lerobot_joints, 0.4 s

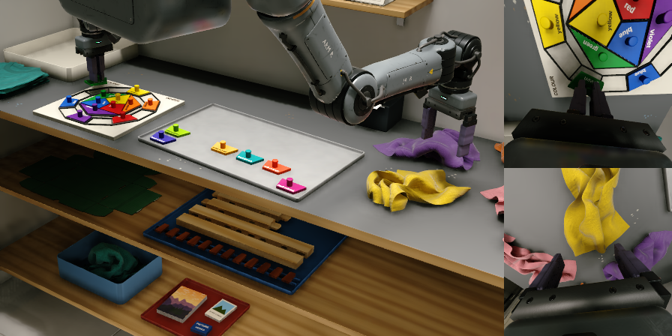R joints 32 -1 -1 64 3 -96 7, 607 -236 124, 0 0 -100, 15 99 0, 94. L joints 24 30 55 46 30 -82 4, 311 751 62, 0 0 -100, -100 -6 0, 13. Torso joints 558. Base. Camera -629 -980 768, 59 66 -46, 75 -66 2
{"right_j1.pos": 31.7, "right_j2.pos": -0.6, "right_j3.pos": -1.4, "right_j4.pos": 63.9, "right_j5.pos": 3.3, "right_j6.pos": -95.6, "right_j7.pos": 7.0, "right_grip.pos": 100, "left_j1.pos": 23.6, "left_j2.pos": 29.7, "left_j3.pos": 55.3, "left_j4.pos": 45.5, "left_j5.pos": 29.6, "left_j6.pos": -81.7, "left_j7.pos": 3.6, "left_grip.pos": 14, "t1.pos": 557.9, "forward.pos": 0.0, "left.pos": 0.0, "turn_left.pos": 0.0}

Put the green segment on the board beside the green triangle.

{"right_j1.pos": 31.6, "right_j2.pos": -0.6, "right_j3.pos": -1.4, "right_j4.pos": 63.9, "right_j5.pos": 3.3, "right_j6.pos": -95.6, "right_j7.pos": 7.0, "right_grip.pos": 100, "left_j1.pos": 25.2, "left_j2.pos": 30.5, "left_j3.pos": 57.1, "left_j4.pos": 39.3, "left_j5.pos": 27.3, "left_j6.pos": -76.3, "left_j7.pos": 5.1, "left_grip.pos": 0, "t1.pos": 557.9, "forward.pos": -0.1, "left.pos": 0.0, "turn_left.pos": 0.0}
